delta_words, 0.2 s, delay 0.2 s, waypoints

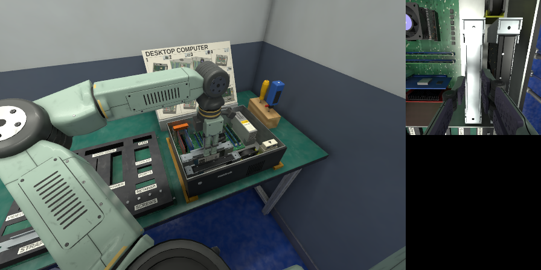R 18 417 373, -1 100 0, 36 0 -93, 25. Base. Camera 513, 0 69 72, 100 0 0

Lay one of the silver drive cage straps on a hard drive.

R up 1 tipright 1 open 6 B500500500
